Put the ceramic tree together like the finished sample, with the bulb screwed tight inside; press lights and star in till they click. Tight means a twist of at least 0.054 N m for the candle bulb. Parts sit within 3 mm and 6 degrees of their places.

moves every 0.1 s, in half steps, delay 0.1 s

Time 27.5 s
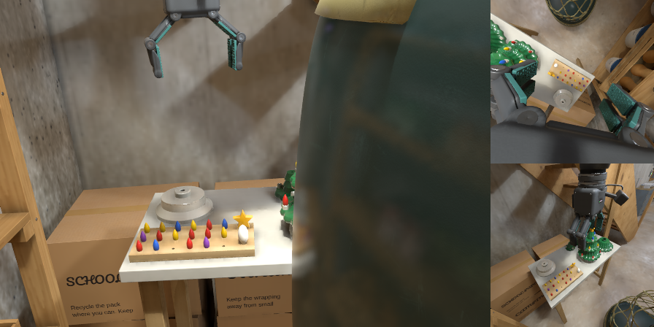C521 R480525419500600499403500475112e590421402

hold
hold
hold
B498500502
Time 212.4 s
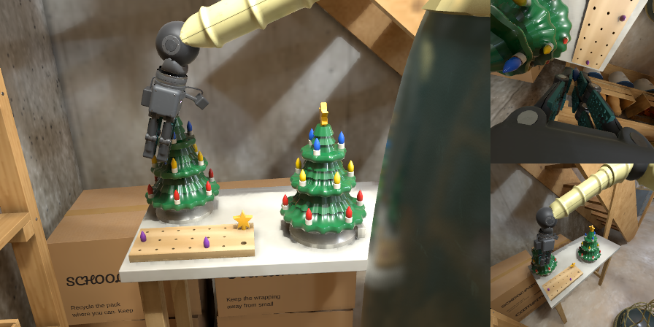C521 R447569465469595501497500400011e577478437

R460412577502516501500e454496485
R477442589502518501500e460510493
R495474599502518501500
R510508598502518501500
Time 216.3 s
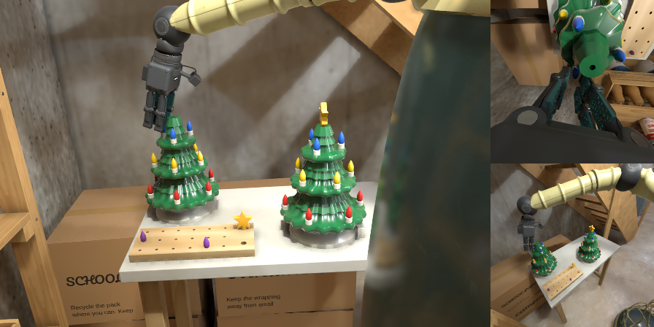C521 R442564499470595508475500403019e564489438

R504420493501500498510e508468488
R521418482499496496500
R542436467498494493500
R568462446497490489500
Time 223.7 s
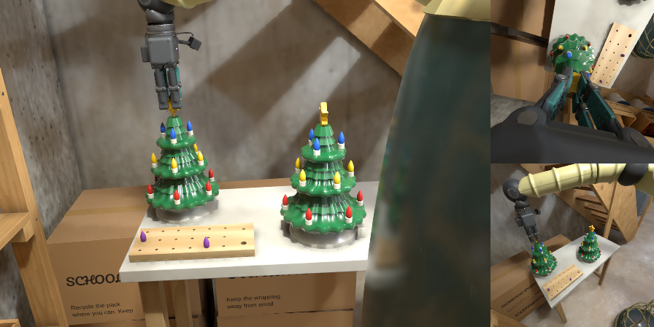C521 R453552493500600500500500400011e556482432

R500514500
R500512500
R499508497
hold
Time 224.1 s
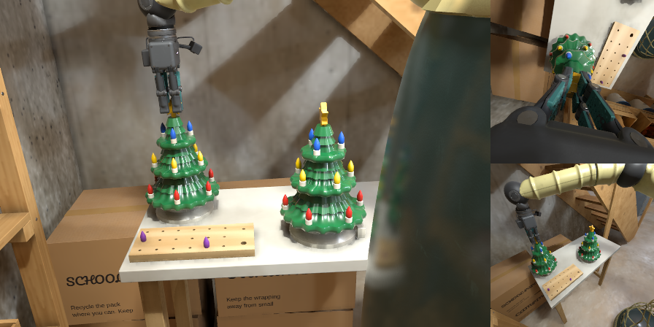C521 R453554493500600500500500400011e557483433

hold
R500510500
R500514500
R500516500
hold
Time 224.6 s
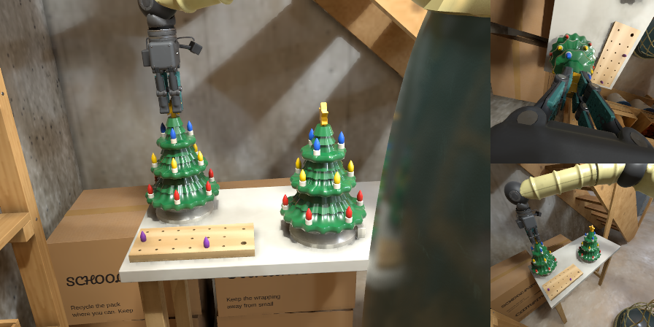C521 R453554493500600500500500400011e557483433

R498514499498500499500
hold
hold
R500506500
R500500500500500500518
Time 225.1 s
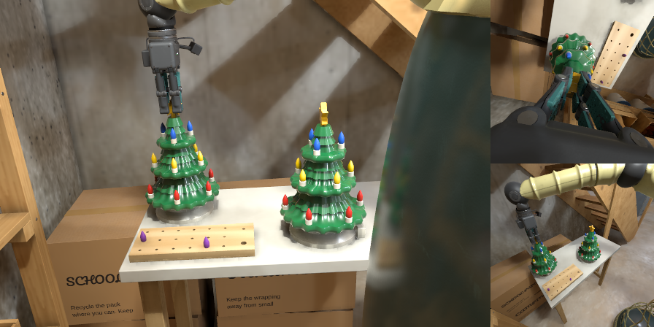C521 R453555493500600500500500400011e557484433

hold
hold
R499498497
R499494497500500500540
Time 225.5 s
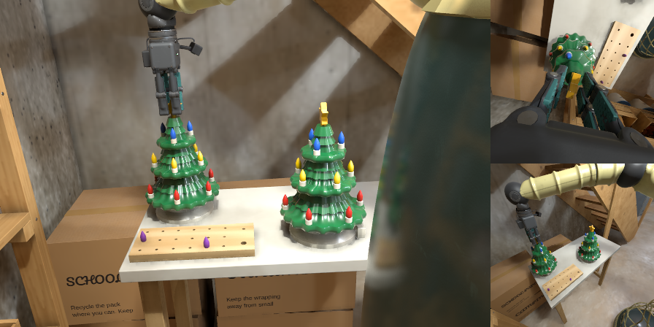C521 R453555493500600500500500400029e557483433

R501484498
R500466500
R501440498
R502422492
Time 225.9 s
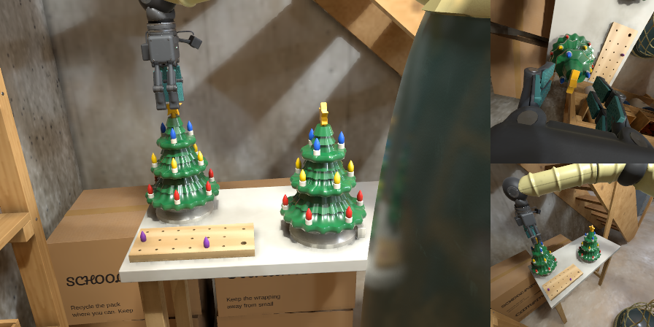C521 R453549493500600500500500400069e557482432

R513424473e523458488
R524440453e545452492
R530458447e551450493
R527474450e544460493
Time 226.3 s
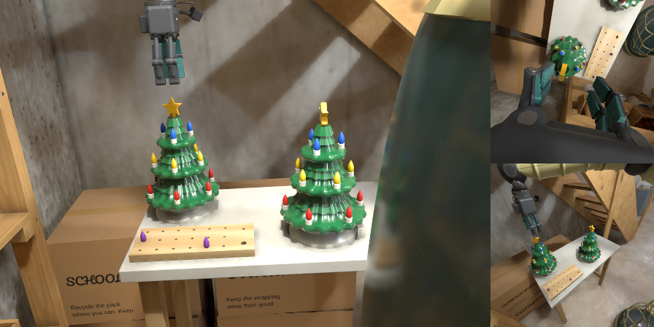C521 R456535486500600500500500400069e562473429

R516488463
R508494482
R504498495
R501500498
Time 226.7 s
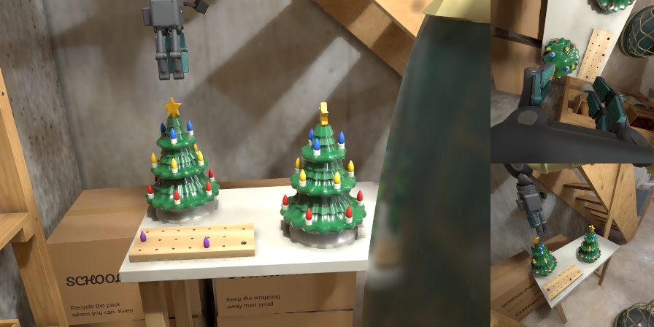C521 R460532480500600500500500400069e569466428

hold
hold
hold
hold
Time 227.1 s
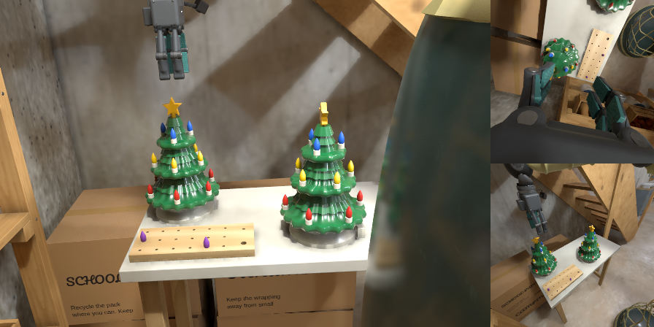C521 R460532480500600500500500400069e569466428

hold
hold
hold
hold
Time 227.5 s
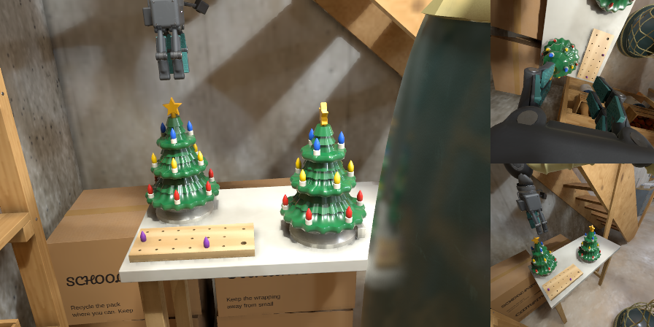C521 R460532480500600500500500400069e569466428

done
